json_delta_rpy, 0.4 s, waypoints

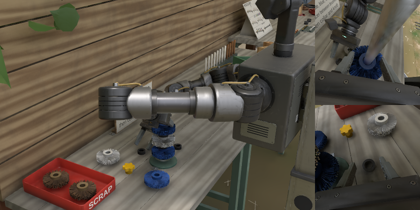R 594 64 38, 6 76 -65, 100 -8 0, 60. L 477 80 189, 14 -76 -64, -98 -18 0, 66. Camera -325 1299 914, 51 -76 -41, -83 -56 0

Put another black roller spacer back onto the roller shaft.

{"right": {"position": {"x": 0.5, "y": 9.5, "z": -17.6}, "rotation": {"roll": 0.1, "pitch": 0.1, "yaw": 0.5}}, "left": {"position": {"x": -0.6, "y": -0.7, "z": 0.0}, "rotation": {"roll": 0.3, "pitch": 0.2, "yaw": -0.6}}}
